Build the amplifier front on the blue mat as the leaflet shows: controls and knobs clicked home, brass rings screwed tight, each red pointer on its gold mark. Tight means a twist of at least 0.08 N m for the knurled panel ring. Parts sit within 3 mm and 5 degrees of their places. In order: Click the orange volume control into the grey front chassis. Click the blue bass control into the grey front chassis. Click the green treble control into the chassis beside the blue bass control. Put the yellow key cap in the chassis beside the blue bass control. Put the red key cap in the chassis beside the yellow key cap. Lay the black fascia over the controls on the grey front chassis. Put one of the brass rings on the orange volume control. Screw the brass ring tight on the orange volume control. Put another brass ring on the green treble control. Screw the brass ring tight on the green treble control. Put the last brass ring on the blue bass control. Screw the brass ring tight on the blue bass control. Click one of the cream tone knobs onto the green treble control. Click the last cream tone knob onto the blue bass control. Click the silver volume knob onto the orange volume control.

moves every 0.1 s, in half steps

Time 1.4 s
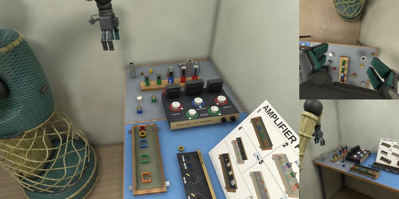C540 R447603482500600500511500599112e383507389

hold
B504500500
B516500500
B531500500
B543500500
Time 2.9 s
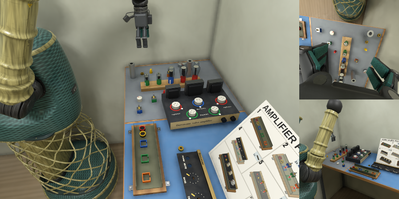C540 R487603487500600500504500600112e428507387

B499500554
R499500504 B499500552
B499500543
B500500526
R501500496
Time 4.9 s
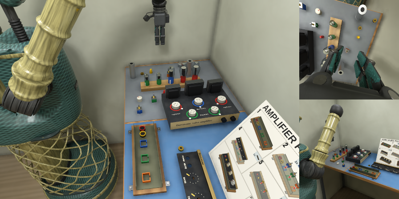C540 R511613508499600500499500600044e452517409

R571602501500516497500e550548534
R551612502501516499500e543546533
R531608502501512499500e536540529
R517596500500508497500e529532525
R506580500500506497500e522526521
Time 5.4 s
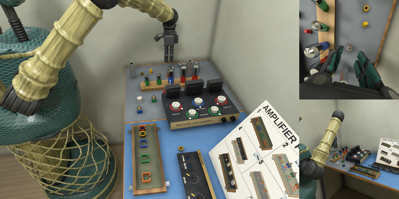C540 R522641508500600500511500599044e463530417

R500564500e516522515
R500544500500502500500
R500526500
R500512500
hold
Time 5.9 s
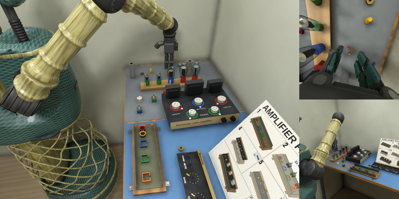C540 R522650508500600500512500599044e466534420

R499502499
hold
hold
hold
R499510501
R499522501
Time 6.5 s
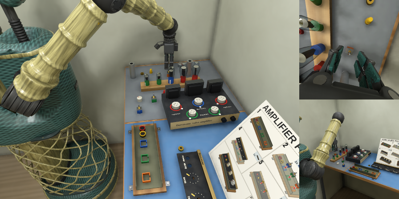C540 R522651508500600500512500599044e466534420

R500536503
R500542503
R499538501
R499532501e513514504
R500526500
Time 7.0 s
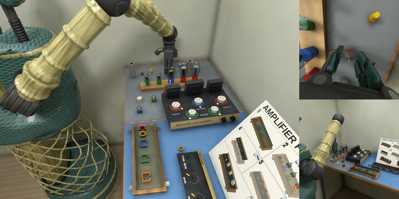C540 R522661508500600499512501599044e469538423

R500518500
R500508500
hold
R500500500500500500460
R500500500500500500460
R500500500500500500460
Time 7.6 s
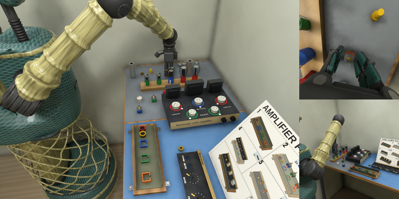C540 R522664508500600499512501599044e470539424

hold
hold
hold
R499498501500500500466
hold
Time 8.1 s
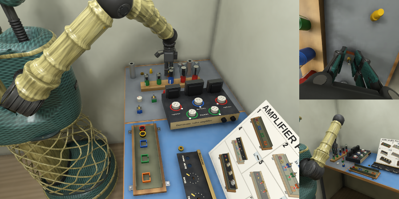C540 R522664508500600500512501599025e470539424

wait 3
R500500500
hold
hold
R500480500
R500454500
R499424499e480470478
R499404499500498500500e475464471
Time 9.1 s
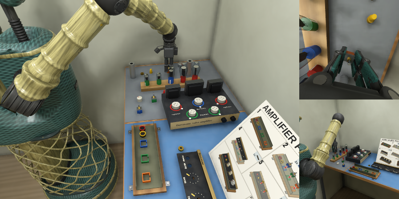C540 R522654508500600500512500599025e468535421

R500388497e470460471
R498380493500498500500e467458471
R495380485500496500500e465458464
R494392469e466462457
R490412449499498501500e469464443
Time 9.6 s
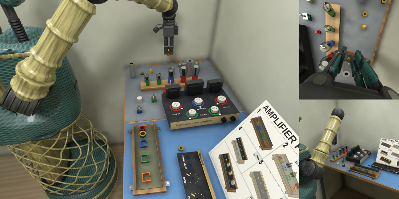C540 R521623504501600500509500600025e458523411

R486434431499498501500e469468431
R482456411500496500500e468470417
R479476394e468476406
R478498385499496501500e469484402
R477516382499496501500e471492400
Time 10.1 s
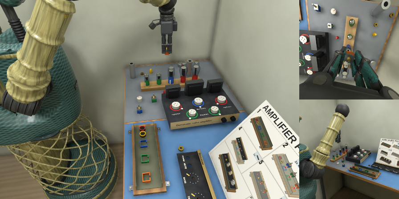C540 R517612482501600500507500600025e449516387

R477524379499496501500e471496397
R476526377499496501500e469502399
R475526379499496501500e467506399
R475528379499496501500e465510400
R476526380497496500500e462514403
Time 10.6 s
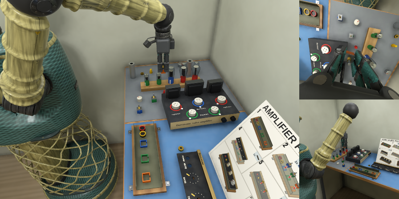C540 R509619445500600500502500600025e440517358

R476528380497496500500
R476528380499496501500
R476526380499496501500e452528402
R476526380497496500500e451536401
R476526377497496500500e445538404
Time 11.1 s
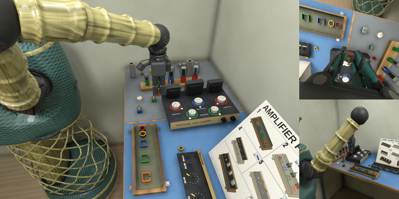C540 R503627412500600500498500600025e427524330

R476526377499496501500e443542407
R476526380499496501500e440546409
R477528379497496500500e436552414
R479526383e436556419
R481520410497498500500
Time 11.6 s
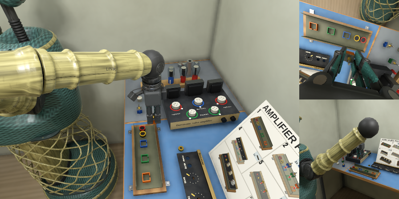C540 R496634379500600501495499600025e409539304

R487514438
R492510451497498500500e474532467
R492510454e478568445
R492512448e481608427
R490518444e483636423
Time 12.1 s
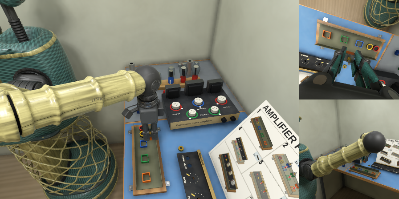C540 R493638363500600500493500600025e401557289

R490518444499500501500e481642430
R489516445e480640442
R487518444497498500500e481642454
R486528437e475646462
R487536432e472650471
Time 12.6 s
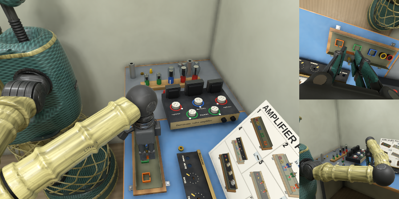C540 R490644347501600500492500600025e395598274

R490540444499500501500e480626483
R492542459e481590493
R494534478e486550495
R497522494e491518497
R497512503e497502497
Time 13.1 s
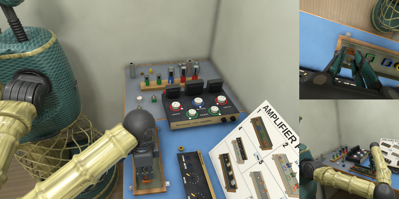C540 R488654337500600500492500600025e390620271

hold
R499500504
hold
hold
hold
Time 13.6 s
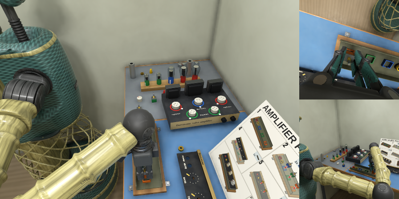C540 R488654337500600499492501600025e390620271

R501500499
hold
hold
hold
hold
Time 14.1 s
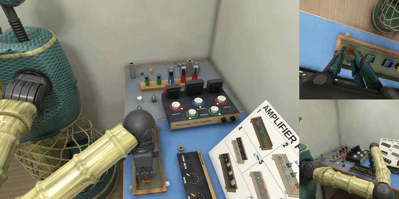C540 R488654337500600500492500600025e390620271

hold
R500506503
R500510506500498500500
R499512504
R500512503
